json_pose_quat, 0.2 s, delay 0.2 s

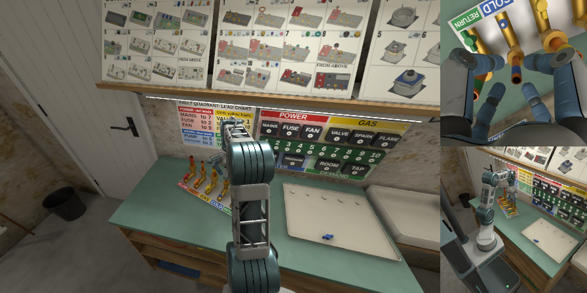R 556 246 154, 0 0 -100, 100 2 0, 43, tips 0 -30 157, 31 0 157, 0 31 157, -31 0 158. Base. Camera 25 180 735, 78 15 -61, 19 -98 0
{"arm": {"position": [0.556, 0.246, 0.154], "rotation": [0.002, 0.700, 0.714, 0.001], "gripper": 0.043, "thumb": [0.000, -0.030, 0.157], "index": [0.031, 0.000, 0.157], "middle": [0.000, 0.031, 0.157], "ring": [-0.031, 0.000, 0.158]}, "base": [0.000, 0.000, 0.000]}

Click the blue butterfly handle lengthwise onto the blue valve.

{"arm": {"position": [0.498, 0.200, 0.185], "rotation": [-0.001, 0.728, 0.685, -0.002], "gripper": 0.034, "thumb": [0.000, -0.025, 0.157], "index": [0.026, 0.000, 0.157], "middle": [0.000, 0.027, 0.157], "ring": [-0.026, 0.000, 0.158]}}
